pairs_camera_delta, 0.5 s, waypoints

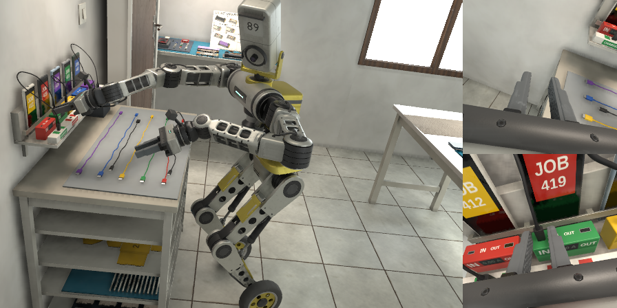R -607 -155 1429, -95 27 13, 0 -45 89, 22. L -275 -9 1226, -93 36 -4, -21 -46 86, 26. Base. Camera 792, 13 -89 -45

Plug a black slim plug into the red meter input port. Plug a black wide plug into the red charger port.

R: position x=+55 y=-8 z=-4 rotation rx=+3.3 ry=-1.0 rz=-3.6 | L: position x=-18 y=-2 z=+33 rotation rx=-8.8 ry=+9.4 rz=-3.7 | base forward=+0 left=+0 turn_left=+0.0
